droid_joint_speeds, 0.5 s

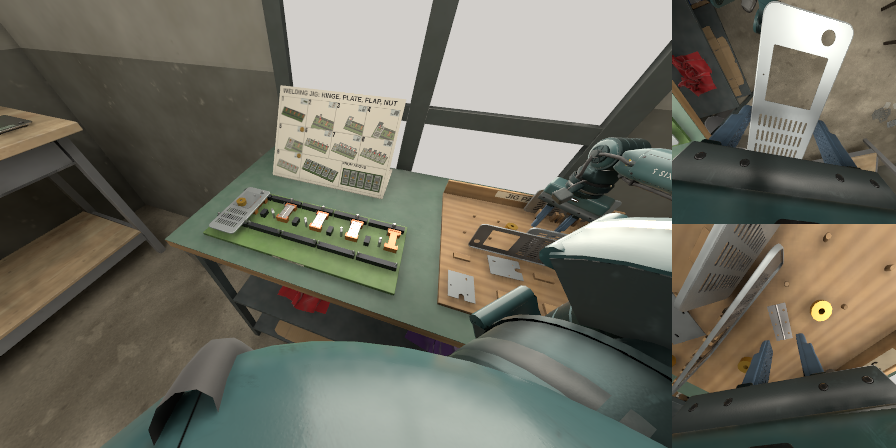R joints 90 104 -103 73 -87 78 -132, 233 -707 54, 0 -1 -100, 98 19 0, 34. L joints 122 84 -104 130 -75 102 -117, 309 332 210, 0 0 -100, -26 97 0, 85. Torso joints 373. Base. Head -25 46. Camera 102 -34 482, 63 -30 -72, -43 -90 0

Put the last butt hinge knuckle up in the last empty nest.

[-0.06, -0.09, -0.18, -0.12, 0.15, -0.21, -0.05, 0.69, 0.00, 0.00, 0.00, 0.00, 0.00, 0.00, 0.00, 0.32, 0.000, 0.000, 0.000, 0.000, 0.00, 0.00]
